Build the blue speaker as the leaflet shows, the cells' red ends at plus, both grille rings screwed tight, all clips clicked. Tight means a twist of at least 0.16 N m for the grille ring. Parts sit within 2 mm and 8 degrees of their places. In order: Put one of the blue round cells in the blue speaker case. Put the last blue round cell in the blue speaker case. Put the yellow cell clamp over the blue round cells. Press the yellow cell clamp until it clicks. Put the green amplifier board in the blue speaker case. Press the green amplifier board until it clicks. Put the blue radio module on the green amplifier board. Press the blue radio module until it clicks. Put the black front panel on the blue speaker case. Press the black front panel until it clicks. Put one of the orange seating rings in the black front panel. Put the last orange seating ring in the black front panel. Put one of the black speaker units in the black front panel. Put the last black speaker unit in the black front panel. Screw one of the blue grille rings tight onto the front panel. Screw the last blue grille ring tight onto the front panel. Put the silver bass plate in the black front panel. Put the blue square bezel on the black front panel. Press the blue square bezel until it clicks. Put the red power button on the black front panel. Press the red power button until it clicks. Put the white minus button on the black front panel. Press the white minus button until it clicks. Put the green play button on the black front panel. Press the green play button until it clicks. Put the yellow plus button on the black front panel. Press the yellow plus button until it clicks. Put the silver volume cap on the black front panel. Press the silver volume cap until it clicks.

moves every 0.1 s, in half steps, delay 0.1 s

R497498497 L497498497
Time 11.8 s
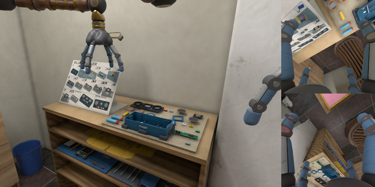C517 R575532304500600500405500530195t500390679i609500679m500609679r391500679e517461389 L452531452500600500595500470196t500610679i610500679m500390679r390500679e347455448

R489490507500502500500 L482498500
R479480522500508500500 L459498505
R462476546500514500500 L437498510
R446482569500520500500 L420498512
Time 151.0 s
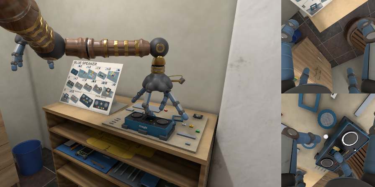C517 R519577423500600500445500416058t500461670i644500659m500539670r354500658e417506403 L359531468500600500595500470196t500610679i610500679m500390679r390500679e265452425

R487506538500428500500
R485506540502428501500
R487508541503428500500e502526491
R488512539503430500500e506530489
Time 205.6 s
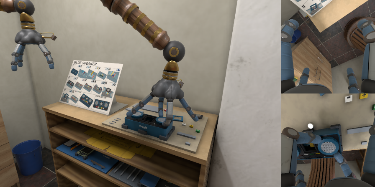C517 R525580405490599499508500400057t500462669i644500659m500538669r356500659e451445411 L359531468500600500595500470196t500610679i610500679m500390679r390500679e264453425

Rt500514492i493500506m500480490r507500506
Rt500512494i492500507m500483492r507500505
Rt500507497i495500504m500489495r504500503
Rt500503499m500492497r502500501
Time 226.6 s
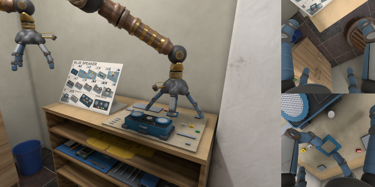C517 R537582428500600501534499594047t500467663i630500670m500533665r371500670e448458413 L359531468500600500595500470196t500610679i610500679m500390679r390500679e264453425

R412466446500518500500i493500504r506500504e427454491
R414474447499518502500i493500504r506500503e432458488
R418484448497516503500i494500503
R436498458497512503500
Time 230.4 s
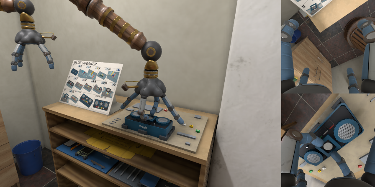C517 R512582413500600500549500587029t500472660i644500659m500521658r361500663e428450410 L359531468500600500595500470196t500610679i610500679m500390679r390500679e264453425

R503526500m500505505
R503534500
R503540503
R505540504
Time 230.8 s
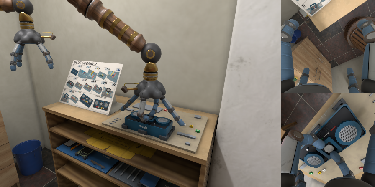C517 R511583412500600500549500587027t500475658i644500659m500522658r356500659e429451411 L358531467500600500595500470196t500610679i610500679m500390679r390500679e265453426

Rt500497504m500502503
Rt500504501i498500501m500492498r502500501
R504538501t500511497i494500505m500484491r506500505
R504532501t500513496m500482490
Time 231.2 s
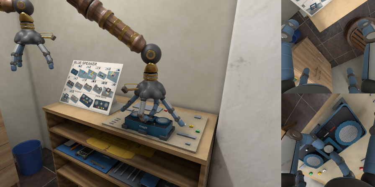C517 R511583412499600499549501587023t500474655i642500661m500517654r358500661e429452411 L359531468500600500595500470196t500610679i610500679m500390679r390500679e265453426

R506512505t500507500i501500499m500495498r499500499
R505494504t500492510i505500496m500515510r495500496
R501482498t500481515i509500492m500528517r491500492
R498478496t500481513m500526514
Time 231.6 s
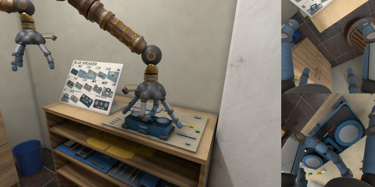C517 R512583414500600500549500587015t500480655i638500664m500514654r362500664e428451410 L360532469500600500595500470196t500610679i610500679m500390679r390500679e265453426

Rt500483509i505500496m500520509r495500496
Rt500488505m499512505
R503504497i505500496m499508503r495500496
R504506498t500502500m499500500
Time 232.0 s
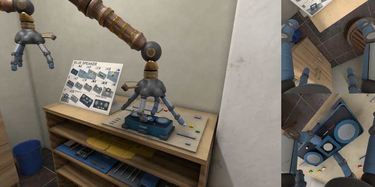C517 R511581413500600500549500587059t500460666i644500660m500538666r356500660e428450410 L359531468500600500595500470196t500610679i610500679m500390679r390500679e264453425

Rt500506497m500497499
Rt500506499m500496499
Ri502500498r498500498
Rt500500501m501498499
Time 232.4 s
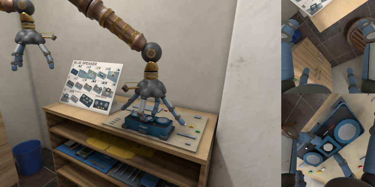C517 R512582413500600500549500587052t500465665i644500659m500536665r356500659e428450410 L359531468500600500595500470196t500610679i610500679m500390679r390500679e264453425

Rt500498502i502500498m500497497r498500498
Rm500495498
Rm500495498
Rt500501500m501500500
Rt500503498i501500499m500498498r499500499
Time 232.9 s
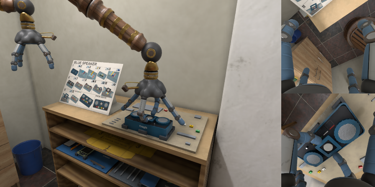C517 R512582413500600500549500587049t500465666i643500660m500533663r357500660e428450410 L359531468500600500595500470196t500610679i610500679m500390679r390500679e264453425

Rt500505497i497500503m500496497r503500503
Ri494500505r506500505
R500496497t500504497i493500506m500494497r507500506
R500494497i493500505r507500505
Rt500502499i495500504r505500504
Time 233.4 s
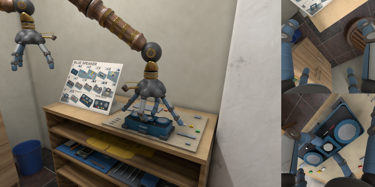C517 R512581413500600500549500587047t500467664i635500667m500533663r365500667e428450410 L359531468500600500595500470196t500610679i610500679m500390679r390500679e264453425

Ri497500502r503500502
hold
hold
R503496497t500501499i502500499m500497498r498500499
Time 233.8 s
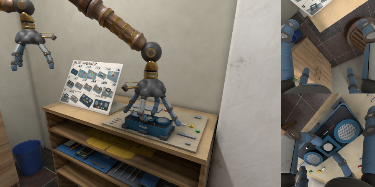C517 R512581413500600500549500587047t500466664i629500671m500533663r371500671e428450410 L359531468500600500595500470196t500610679i610500679m500390679r390500679e264453425

Rt500500499m500499500
R500494497t500499501m500501500
Rt500498503m500504502
R501494498t500498502i507500495m500504503r493500495
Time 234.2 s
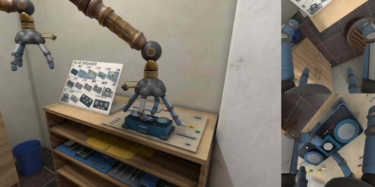C517 R512580413500600500549500587048t500465665i632500669m500533663r368500669e427449410 L359531468500600500595500470196t500610679i610500679m500390679r390500679e264453425

R503490497i510500493r490500493
hold
Ri506500495r494500494
Ri505500495r495500495
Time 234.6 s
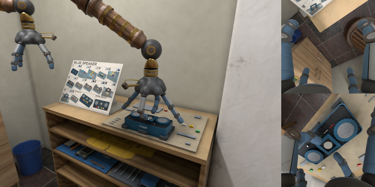C517 R512579413500600500549500587052t500464666i640500663m500536665r360500663e427448410 L359531468500600500595500470196t500610679i610500679m500390679r390500679e264453425

Ri505500496
R501496498t500502497i505500495m500497497r493500494
R506484505500498500500t500509497m500492497
R513474519500492500500t500511498m500488498
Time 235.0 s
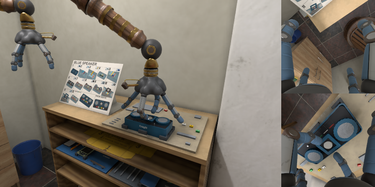C517 R512578414500600500548500588046t500467664i641500662m500533663r357500661e427447409 L359531468500600500595500470196t500610679i610500679m500390679r390500679e264453425

R529484547502482501500t500509499m500489499
R543500574502472501500m500489500
R551512589500466503500m500495500
R555516594502464504500t500504500m500496500
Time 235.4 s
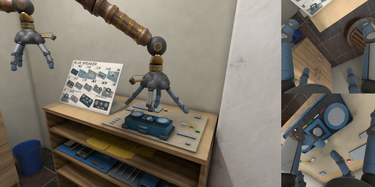C517 R519576426499600500534500594025t500476663i640500663m500521663r355500658e432449411 L359531468500600500595500470196t500610679i610500679m500390679r390500679e264453425

R556516595503464503500t500503499m500497498
R553516596503464503500t500508495i503500498m500488492r502500502
R552518594503464503500t500503500i506500495m500499500r499500499
R550522588503466503500t500505498i503500497m500493496r501500501
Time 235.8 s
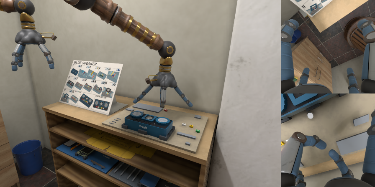C517 R532581451496600499502501600011t500483660i643500661m500513659r356500659e451462413 L359531468500600500595500470196t500610679i610500679m500390679r390500679e264453425

R537530562503476503500t500498503i503500497m500505504r498500498
R522534536504486501500t500499502i502500498
R510520516t500498502
R502504501503498500500
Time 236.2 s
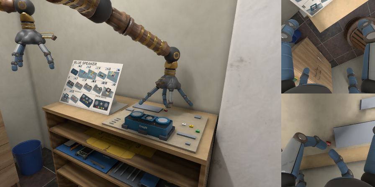C517 R538587461494600499489501599016t500482663i645500658m500517662r356500659e461471413 L359531468500600500595500470196t500610679i610500679m500390679r390500679e264453425

hold
Rr497500497
R501502498
R503516497m500501500
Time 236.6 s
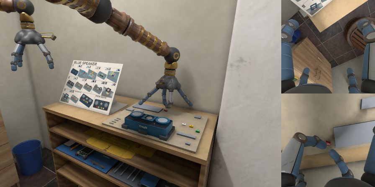C517 R538587461495600499489500599016t500482663i646500658m500518663r356500660e461471413 L359531468500600500595500470196t500610679i610500679m500390679r390500679e264453425

R503528497
R503528497
R501518496
R500508497
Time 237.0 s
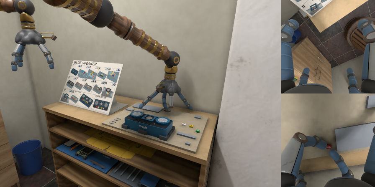C517 R538593461495600499489500599017t500482663i646500658m500519663r356500660e462474413 L359531468500600500595500470196t500610679i610500679m500390679r390500679e264453425

hold
hold
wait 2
Rt500503500m500498500r498500498
Rt500505500m500495500
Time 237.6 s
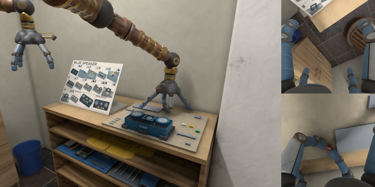C517 R538593461495600499489500599016t500482663i646500658m500518663r356500660e462475413 L359531468500600500595500470196t500610679i610500679m500390679r390500679e264453425

Rt500505500
Rt500500499m500499500
Rt500502498i498500502m500497497r498500498
Rt500503497i493500506m500495496r503500502
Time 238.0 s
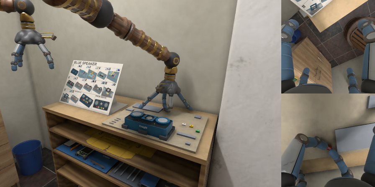C517 R538593461495600499489500599011t500485662i646500658m500516663r358500661e462475413 L359531468500600500595500470196t500610679i610500679m500390679r390500679e264453425

R503498497t500504498r506500504
R500486497i492500506r506500504
R498472496501496498500i492500506r503500502
R492452488501480498500i492500506e489464504
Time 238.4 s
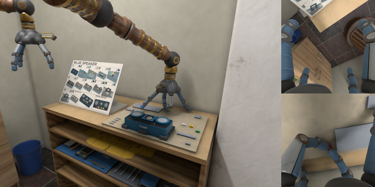C517 R538590461495600500488500599010t500486662i636500665m500515662r370500670e461472413 L359531468500600500595500470196t500610679i610500679m500390679r390500679e264453425

R482442478500464500500i492500505r498500498
R474452468500446500500i492500505
R470470465500432500500
R469480462497426500500i494500504
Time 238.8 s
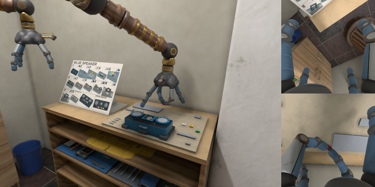C517 R532580455496600499450499587010t500486662i627500671m500515662r373500673e453460413 L359531468500600500595500470196t500610679i610500679m500390679r390500679e264453425

R469486459497426500500
R468490460500426500500
R471490460498426499500e477470497
R472488461498426499500i500500499r494500496
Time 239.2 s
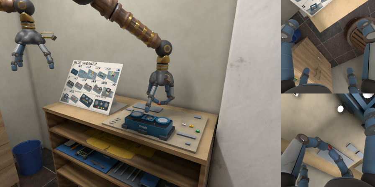C517 R526578448497600497414499551010t500486662i623500674m500515662r374500673e447454413 L359531468500600500595500470196t500610679i610500679m500390679r390500679e264453425

R472490461500426500500
R472492461498426499500
R474492463498426499500i498500501
R474492463500426500500
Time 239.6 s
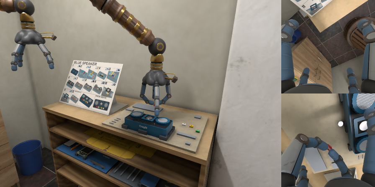C517 R519576439501600496401501488010t500486662i623500673m500515662r371500671e441443410 L359531468500600500595500470196t500610679i610500679m500390679r390500679e264453425

R474492463500426500500
R475492461498426499500e495462488
R475494461498426499500
R476494462498426499500
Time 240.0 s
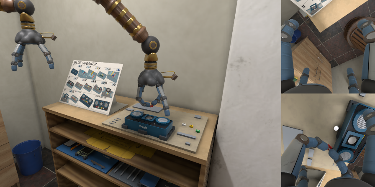C517 R513575431504600497424501435010t500486662i621500675m500515662r371500671e439432407 L359531468500600500595500470196t500610679i610500679m500390679r390500679e264453425

R477494465499426502500
R477496465499424502500
R478498467500424500500
R478498467500426500500
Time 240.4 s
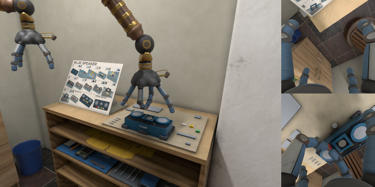C517 R507574424505600499473501404010t500486662i621500675m500515662r371500671e442422403 L359531468500600500595500470196t500610679i610500679m500390679r390500679e264453425

R478498467500426500500
R481500469500430500500
R483500470500434500500e507488495
R482502472500434500500e486502501
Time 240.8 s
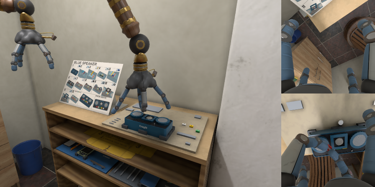C517 R503574418505600502521501402010t500486662i621500675m500515662r371500671e448415399 L359531468500600500595500470196t500610679i610500679m500390679r390500679e264453425

R480504473500434500500e485506503
R482506475500434500500e485510506
R485510474500436500500e469522513
R485514474498440499500e451540519
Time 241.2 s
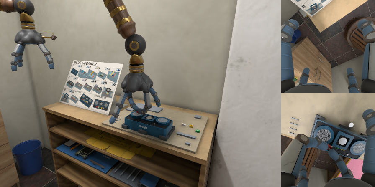C517 R498575412504600505571500429010t500486662i621500675m500515662r371500671e444415400 L359531468500600500595500470196t500610679i610500679m500390679r390500679e264453425

R488520480500452500500e451548522
R493522486500468500500e463548519
R498514493500484500500e483530512
Re496512505
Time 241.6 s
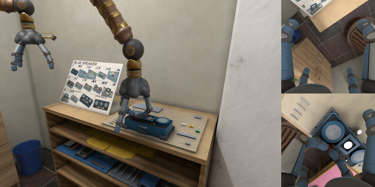C517 R496579410503600505587500450010t500486662i621500675m500515662r371500671e436423403 L359531468500600500595500470196t500610679i610500679m500390679r390500679e264453425

hold
R501500496500500500500
R501502496
R499506494500502500500e492518506
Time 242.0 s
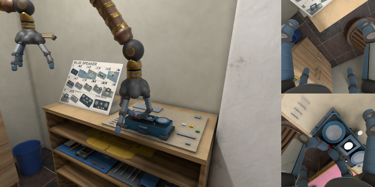C517 R496579410503600505587500451010t500486662i621500675m500515662r371500671e436423403 L359531468500600500595500470196t500610679i610500679m500390679r390500679e264453425

R499510494e482526509
R499510494e482528509
R500508497e484526507
Re491518505
